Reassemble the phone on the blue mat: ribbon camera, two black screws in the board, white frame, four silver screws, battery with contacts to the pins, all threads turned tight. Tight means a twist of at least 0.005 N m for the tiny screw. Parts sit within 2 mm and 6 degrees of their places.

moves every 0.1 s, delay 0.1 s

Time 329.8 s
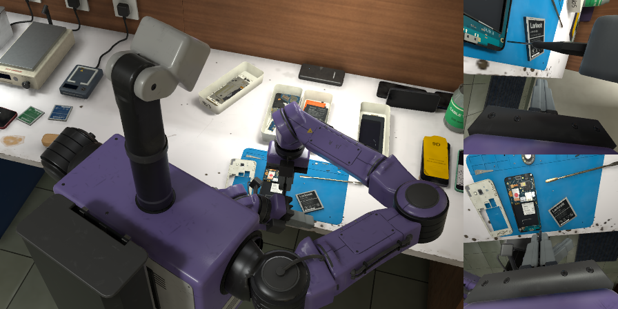C549 R530770462500600500600500492007e582706397 L546784445588547507547412495000e419780459

R500500500500431500500
R500500500500431500500
R500499500500431501500
R501499500500431501500
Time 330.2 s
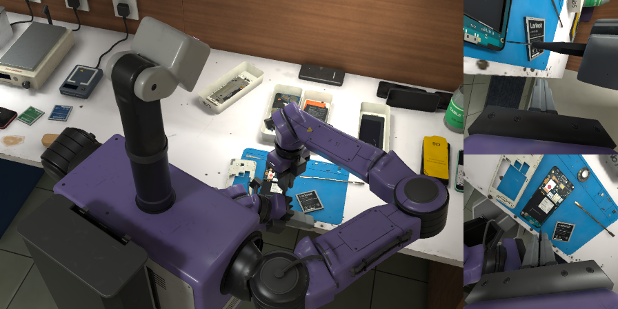C549 R530770462500600500573500569007e581702397 L546784445588547507547412495000e419780459

R501500500500431500500
R500500501500431500500
R500500500500431500500e497493502
R500500501500432500500
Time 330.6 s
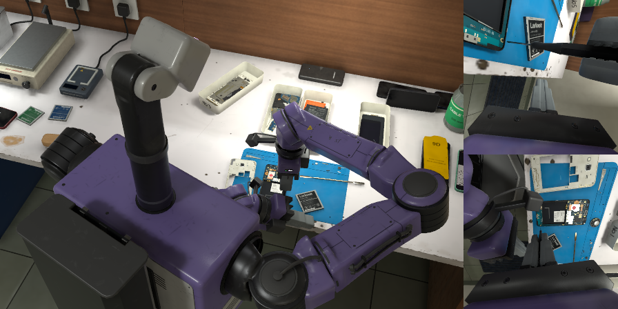C549 R530770462500600500498500600007e580698397 L546784445588547507547412495000e419780459

R500500500500432500500
R499500500500431500500
R499500500500431500500
R499501500500435500500
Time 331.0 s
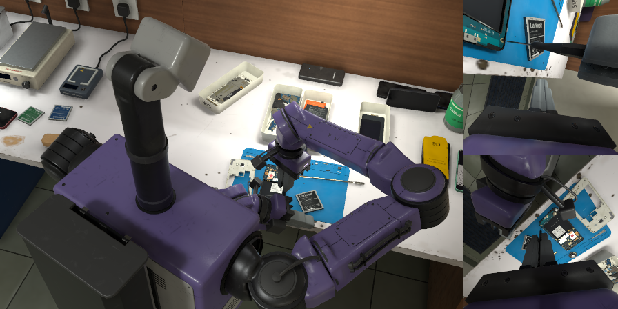C549 R530770462500600500424500566007e579695397 L546784445588547507547412495000e419781459

R500502501500454500500
R500503500500480500500
R500503500500518500500
R501502500500547500500e503508499
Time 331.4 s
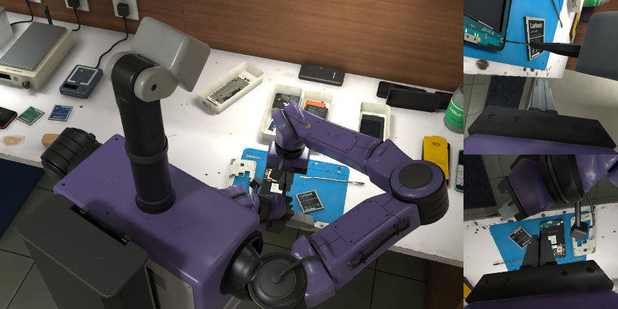C549 R530771462500600500403500523007e578693398 L546784445588547507547412495000e419781459

R501502500500566500500
R501502500500572500500
R501502499500574500500
R500501499500574500500e504512498
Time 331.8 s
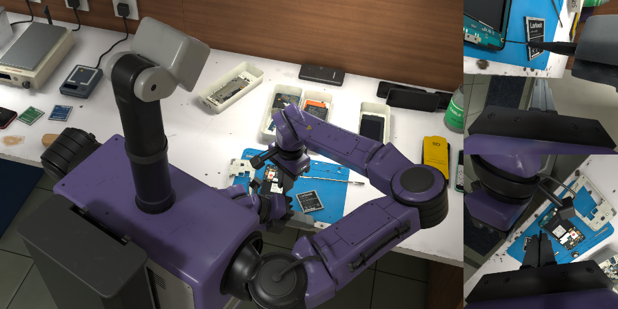C549 R530771462500600500445500583007e579696398 L546784445588547507547412495000e419781459

R500501499500574500500
R500501500500573500500
R500501500500573500500
R499501500500573500500
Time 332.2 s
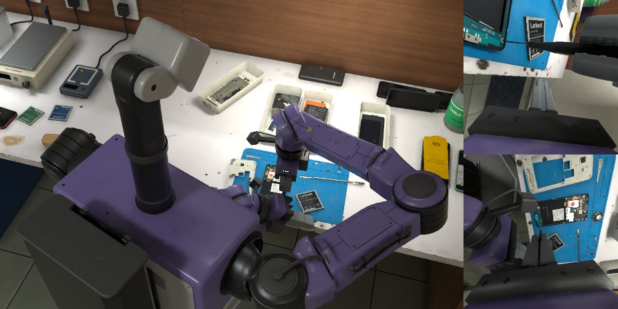C549 R530771462500600500530500595007e580699397 L546784445588547507547412495000e419781459

R499501499500573500500e503515499
R499501499500573500500
R500501500500573501500
R500501500500573501500
